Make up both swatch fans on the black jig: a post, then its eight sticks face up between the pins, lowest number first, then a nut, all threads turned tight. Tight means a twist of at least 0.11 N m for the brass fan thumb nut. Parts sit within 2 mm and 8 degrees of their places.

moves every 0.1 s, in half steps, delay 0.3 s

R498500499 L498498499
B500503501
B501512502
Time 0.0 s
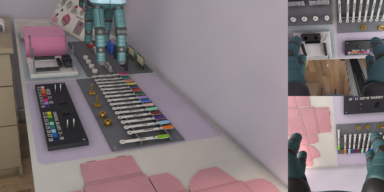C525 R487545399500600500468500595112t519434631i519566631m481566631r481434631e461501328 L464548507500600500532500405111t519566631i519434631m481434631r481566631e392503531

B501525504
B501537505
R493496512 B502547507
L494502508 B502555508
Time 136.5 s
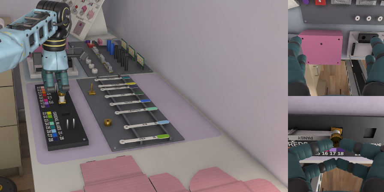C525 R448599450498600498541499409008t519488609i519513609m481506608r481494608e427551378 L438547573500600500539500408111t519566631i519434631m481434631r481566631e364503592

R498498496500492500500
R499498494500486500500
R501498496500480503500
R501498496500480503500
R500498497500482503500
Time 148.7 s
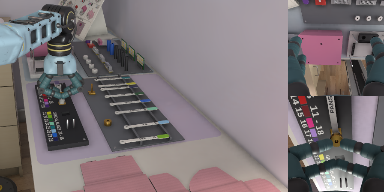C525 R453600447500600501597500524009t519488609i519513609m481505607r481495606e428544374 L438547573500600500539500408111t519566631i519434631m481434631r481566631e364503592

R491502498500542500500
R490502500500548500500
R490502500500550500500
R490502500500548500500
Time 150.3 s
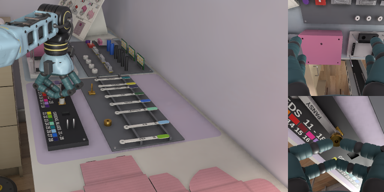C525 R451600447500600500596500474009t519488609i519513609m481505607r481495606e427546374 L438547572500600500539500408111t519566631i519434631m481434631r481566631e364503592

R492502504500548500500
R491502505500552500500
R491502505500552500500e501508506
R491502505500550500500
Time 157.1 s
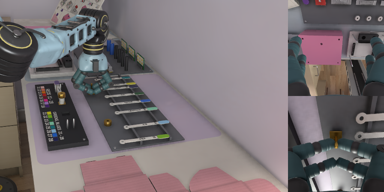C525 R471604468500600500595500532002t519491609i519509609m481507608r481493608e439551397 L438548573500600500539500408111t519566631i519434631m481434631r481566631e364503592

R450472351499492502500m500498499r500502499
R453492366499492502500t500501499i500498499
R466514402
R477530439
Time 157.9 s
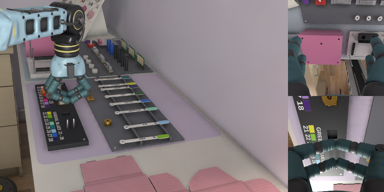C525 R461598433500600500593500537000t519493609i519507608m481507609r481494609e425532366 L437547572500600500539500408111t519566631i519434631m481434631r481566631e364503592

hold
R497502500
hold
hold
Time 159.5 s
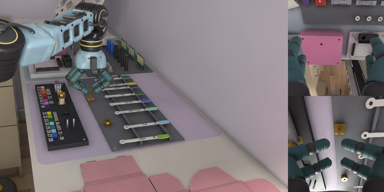C525 R472600459499600499594501533018t519483609i519517609m481517609r481483610e438549391 L438548573500600500539500408111t519566631i519434631m481434631r481566631e364503592

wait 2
R498504499
R500512497500498500500
R500524497
R501532498500496500500
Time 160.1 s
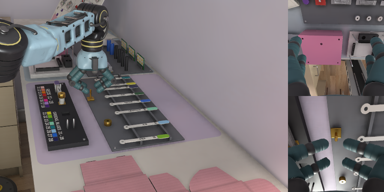C525 R472600460500600500595500533020t519482609i519518609m481518609r481482609e438549391 L438548573500600500539500408111t519566631i519434631m481434631r481566631e364503592

R500536500
R498536499
R498528499
R498520499
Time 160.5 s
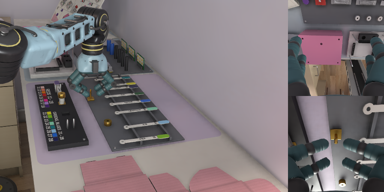C525 R473604460500600499594500534020t519482609i519518609m481518609r481482609e438550392 L438547573500600500539500408111t519566631i519434631m481434631r481566631e364503592

R498512499
R498508499t500505500i500495500m500495500r500505500
hold
Rt500505500i500495500m500495500r500505500
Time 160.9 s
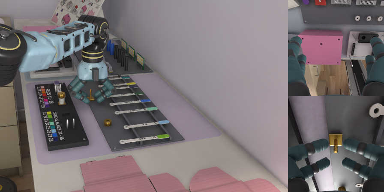C525 R473608460500600499594500534020t519482609i519518609m481518609r481482609e437551392 L438547573500600500539500408111t519566631i519434631m481434631r481566631e364503592

Rt500499500i500500499m500495500r500505500
Rt500499500m500495500r500505500
Rm500495500r500505500
Rm500495500r500505500
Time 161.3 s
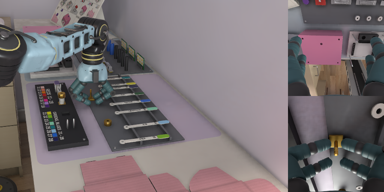C525 R472609460500600500594500534013t519486609i519515610m481513609r481487609e437551392 L437547573500600500539500408111t519566631i519434631m481434631r481566631e364503592

Rm500495500r500505499
Rt500501500i500499500m500499500r500501499
Rt500503498i500496498m500498497r500502497
Rr500503497
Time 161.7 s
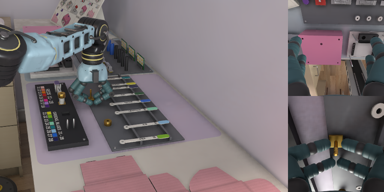C525 R473609460500600500594500534014t519485609i519515609m481508609r481493609e437551392 L438548573500600500539500408111t519566631i519434631m481434631r481566631e364503592

Ri500496498m500497497
Rr500503498
R498498499t500502500i500496499r500504498
R498496499
R498492499
R500488500t500503499i500496498m500496498
R500482500
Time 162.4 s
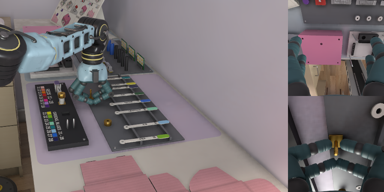C525 R473609460500600500594500534010t519487608i519513608m481506608r481494608e437551392 L438548573500600500539500408111t519566631i519434631m481434631r481566631e364503592

R498480499
R498484499
hold
hold
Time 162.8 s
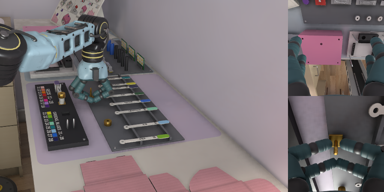C525 R473607460500600500594500534010t519487609i519513609m481506608r481494608e437551392 L438547573500600500539500408111t519566631i519434631m481434631r481566631e364503592

hold
R497498500
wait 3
R491486485
R482470465e491476463
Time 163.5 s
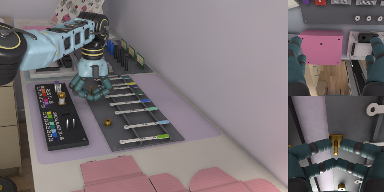C525 R473605460500600499594500534010t519487609i519513609m481506608r481494608e437551392 L438547573500600500539500408111t519566631i519434631m481434631r481566631e364503592

R462456422502498501500e474454421
R445452385502496501500e452430386
R436466365500494500500
R436486368
R452512403499496502500
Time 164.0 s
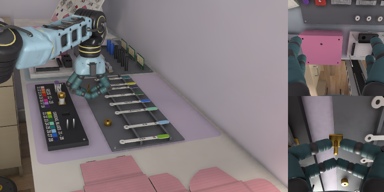C525 R470601453500600500594500535010t519487609i519513609m481506608r481494608e434545382 L438548573499600500539500408111t519566631i519434631m481434631r481566631e364503592

R472530442
R487538474
R495536491
R495524496
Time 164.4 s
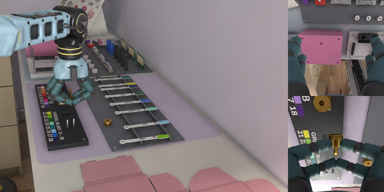C525 R461600434500600500593500537010t519487609i519513609m481506608r481494608e425533367 L437547572500600500539500408111t519566631i519434631m481434631r481566631e364503592

hold
R497504498
hold
hold
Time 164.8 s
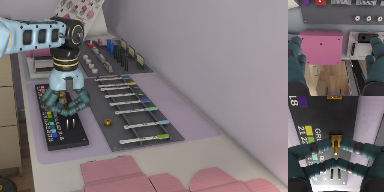C525 R460605432500600500593500538010t519487609i519513609m481506608r481494608e424534367 L438548572499600500539500408111t519566631i519434631m481434631r481566631e364503592

R498502499
R498504499
R497506500
R497506500
R497506500
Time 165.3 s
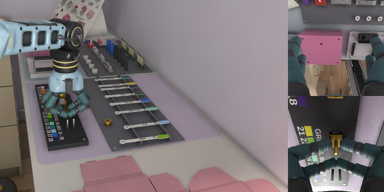C525 R460605432500600500593500537010t519487609i519513609m481506608r481494608e424534367 L438547572500600500539500408111t519566631i519434631m481434631r481566631e364503592

R497506500
hold
R500504500
hold
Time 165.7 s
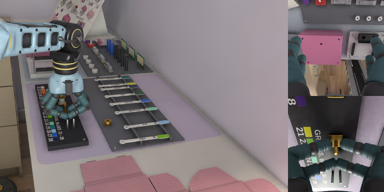C525 R460607432500600500593500537010t519487609i519513609m481506608r481494608e424534367 L438547572500600500539500408111t519566631i519434631m481434631r481566631e364503592

hold
R497500500
hold
hold
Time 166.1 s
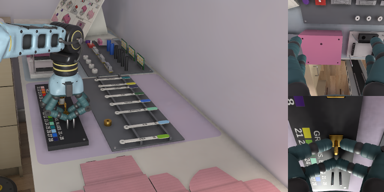C525 R460607432500600500593500537010t519487609i519513609m481506608r481494608e424535367 L438547572500600500539500408111t519566631i519434631m481434631r481566631e364503592

hold
Rm500497498r500503498
Rt500501499i500499499m500499499r500501499
Rt500499500i500501500m500501500r500499500
Rt500496500i500503500m500503500r500497500
Rt500495500i500505500m500504500r500496500
hold
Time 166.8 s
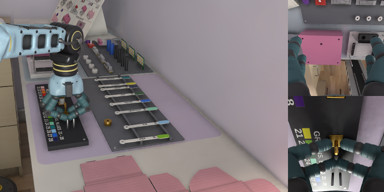C525 R460607432500600500593500537010t519487608i519514609m481507608r481493609e424535367 L438547572500600500539500408111t519566631i519434631m481434631r481566631e364503592

hold
Ri500502500
hold
hold
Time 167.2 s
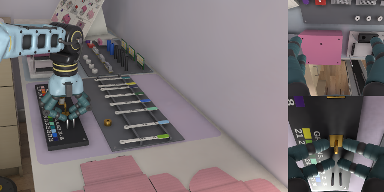C525 R460607432500600500593500537020t519483608i519518608m481511608r481490609e424535367 L438547572500600500539500408111t519566631i519434631m481434631r481566631e364503592

R498498499
R498496499
R498494499i500499500m500502500r500498500
Rt500502500i500497500m500505500r500495500
Ri500497501
Rt500501501i500498501m500503501
Rm500502501
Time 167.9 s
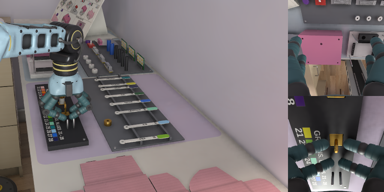C525 R460607432500600500593500537019t519483608i519518608m481512608r481488609e424534367 L438547572500600500539500408111t519566631i519434631m481434631r481566631e364503592

Rr500499500
hold
R499496502
R499486502
R499472502
R497456500
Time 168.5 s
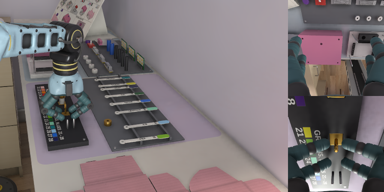C525 R460607432500600500593500537016t519484609i519516609m481516609r481484609e424534367 L438547572500600500539500408111t519566631i519434631m481434631r481566631e364503592

R499450504500494500500t500504500i500496500m500496500r500504500
R510458526500476500500t500502499i500497499m500497499r500502499
R523474554500454500500t500503500i500497500m500497500r500503501
R542488592500424500500t500502499i500497499m500498499r500502499
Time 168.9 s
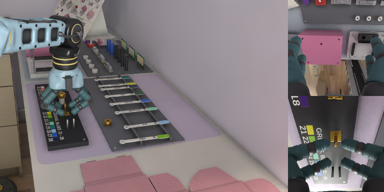C525 R460601433500600500593500538015t519485609i519515609m481515609r481485609e424533366 L438547572500600500539500408111t519566631i519434631m481434631r481566631e364503592

R556494623500400500500t500500501i500500501m500500501r500500501
R566496652498378499500t500502499i500497499m500497499r500502499
R571496668500364497500t500501500i500500501m500499500r500500501
R573498672500358497500
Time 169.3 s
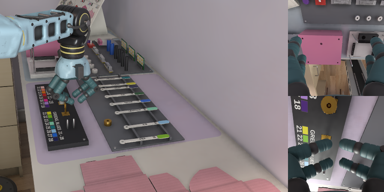C525 R466598444499600500575500566008t519487609i519512609m481513609r481488609e431541376 L438547572500600500539500408111t519566631i519434631m481434631r481566631e364503592

R571500668501360498500i500501500
R563512649501376498500
R551524622501398496500
R535532584501430496500
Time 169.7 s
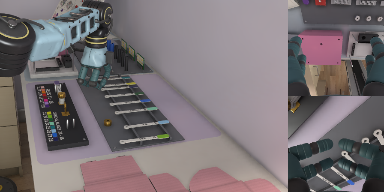C525 R477598470499600500511500599007t519488609i519512609m481511609r481488609e443547402 L438548573500600500539500408111t519566631i519434631m481434631r481566631e364503592

R520534549501458496500
hold
R503514505
R502506501501496498500
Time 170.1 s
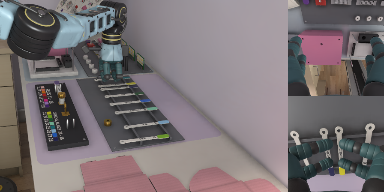C525 R483603487499600499466500594008t519488609i519512609m481511609r481488609e447546419 L438548573500600500539500408111t519566631i519434631m481434631r481566631e364503592

hold
hold
hold
R500504497
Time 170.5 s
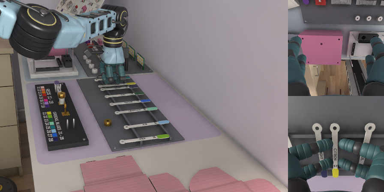C525 R484605488500600500462500593008t519488609i519512609m481511609r481488609e447546421 L437547573500600500539500408111t519566631i519434631m481434631r481566631e364503592

R499510494
R499514494
R500512497t500505500i500495500m500496500r500505499
R498508499
Rt500505500m500495500r500505499
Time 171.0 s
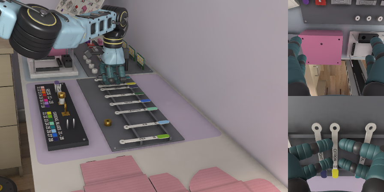C525 R484606487500600500462500592008t519488609i519512609m481511609r481488609e446547421 L438548573500600500539500408111t519566631i519434631m481434631r481566631e364503592

Rm500495500r500505500
Rt500501500m500499500r500501500
Rt500502498i500497498m500497498r500503498
Rt500503497i500495496m500496496r500504496
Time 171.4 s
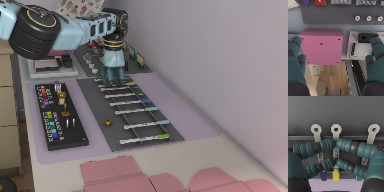C525 R484606487500600500462500592000t519493609i519508609m481508610r481492609e446547421 L437547573500600500539500408111t519566631i519434631m481434631r481566631e364503592

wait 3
R500498497
R498494499e504492498
R498490499
R498484499
R497482498
